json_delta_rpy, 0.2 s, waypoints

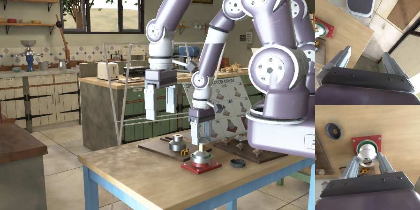R 396 -134 948, -1 0 -100, 25 97 0, 57. L 381 164 1111, 0 0 -100, 0 100 0, 94. Base. Camera -114 940 1315, 54 -82 -20, -84 -55 -1

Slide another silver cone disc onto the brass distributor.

{"right": {"position": {"x": -0.1, "y": -0.2, "z": -21.4}, "rotation": {"roll": 0.0, "pitch": -0.2, "yaw": 0.0}, "grip": 0.50}, "left": {"position": {"x": 0.5, "y": -0.2, "z": -0.2}, "rotation": {"roll": 0.1, "pitch": 0.0, "yaw": 0.0}}}
